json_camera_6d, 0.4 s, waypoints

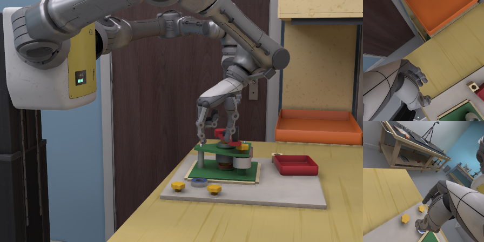R 83 40 1224, -1 99 17, -94 5 -33, 29, tips 13 19 134, 16 82 135, 7 47 79, -11 44 70. L 178 -81 1694, -13 82 -56, -13 -58 -81, 34, tips 15 -26 134, 26 -76 136, 7 -75 135, -11 -43 72. Base. Camera 411, 0 -98 -18
{"right": {"position": [0.083, 0.040, 1.224], "rotation": [0.333, 0.165, -0.928, -0.943, 0.047, -0.330], "gripper": 0.029, "thumb": [0.013, 0.019, 0.134], "index": [0.016, 0.082, 0.135], "middle": [0.007, 0.047, 0.079], "ring": [-0.011, 0.044, 0.070]}, "left": {"position": [0.178, -0.081, 1.694], "rotation": [0.983, 0.032, -0.182, -0.131, -0.575, -0.807], "gripper": 0.034, "thumb": [0.015, -0.026, 0.134], "index": [0.026, -0.076, 0.136], "middle": [0.007, -0.075, 0.135], "ring": [-0.011, -0.043, 0.072]}, "base": [0.000, 0.000, 0.000]}

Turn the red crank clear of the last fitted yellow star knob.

{"right": {"position": [0.122, -0.007, 1.292], "rotation": [0.256, 0.169, -0.952, -0.967, 0.028, -0.254], "gripper": 0.029, "thumb": [0.013, 0.019, 0.134], "index": [0.016, 0.082, 0.135], "middle": [0.007, 0.047, 0.080], "ring": [-0.011, 0.044, 0.071]}, "left": {"position": [0.178, -0.080, 1.694], "rotation": [0.983, 0.032, -0.181, -0.130, -0.575, -0.808], "gripper": 0.034, "thumb": [0.015, -0.026, 0.134], "index": [0.026, -0.075, 0.136], "middle": [0.007, -0.076, 0.135], "ring": [-0.012, -0.043, 0.071]}, "base": [0.000, 0.000, 0.000]}
